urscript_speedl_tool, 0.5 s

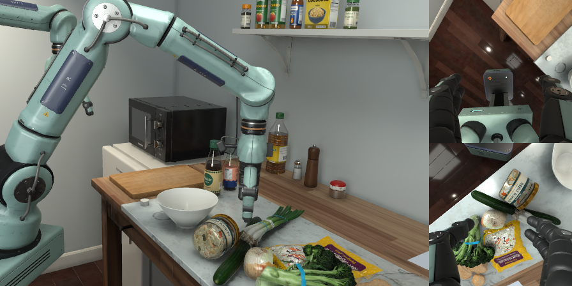R 100 383 960, 0 100 0, 9 0 100, 107, tips 0 -65 176, 15 64 178, -15 64 178. L -495 241 1383, 0 100 0, 98 0 -20, 152, tips 0 92 177, 15 -91 178, -15 -91 178. Camera 554, 1 24 97, 100 -5 0

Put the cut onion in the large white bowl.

speedl(in_tool([-0.058, -0.049, 0.048, 0.01, 0.01, 0.34]), a=5) # right
rq_move(75) # right
set_thumb([0.000, 0.000, 0.000]) # right
set_index([0.000, 0.000, 0.000]) # right
set_middle([0.000, 0.000, 0.000]) # right
speedl(in_tool([0.000, 0.000, 0.000, 0.00, 0.00, 0.00]), a=5) # left
rq_move(0) # left
set_thumb([0.000, 0.000, 0.000]) # left
set_index([0.000, 0.000, 0.000]) # left
set_middle([0.000, 0.000, 0.000]) # left
